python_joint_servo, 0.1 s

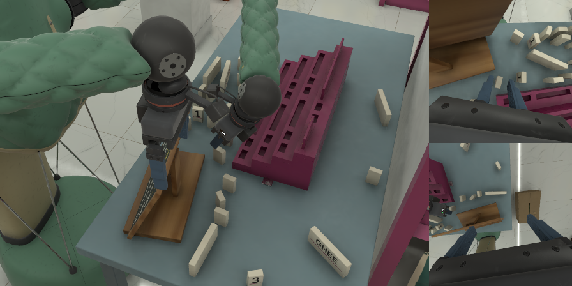R joints -15 126 31 112 -54 87 -144, 618 -408 306, 0 0 -100, 0 -100 0, 110. L joints 104 12 -101 94 -54 99 -127, 638 -123 80, -43 21 -88, 45 89 0, 31. Torso joints 499. Base. Camera 813 -919 877, -16 69 -70, 97 24 0
right.servo_j([-0.254, 2.192, 0.537, 1.960, -0.942, 1.524, -2.517])
right.gripper.move(0.110)
left.servo_j([1.818, 0.207, -1.755, 1.635, -0.948, 1.724, -2.214])
left.gripper.move(0.031)
torso.move(0.499)
base.move(0.000, 0.000, 0.000)

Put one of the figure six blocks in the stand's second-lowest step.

right.servo_j([-0.255, 2.194, 0.537, 1.960, -0.942, 1.524, -2.516])
left.servo_j([1.811, 0.205, -1.759, 1.635, -0.957, 1.723, -2.222])
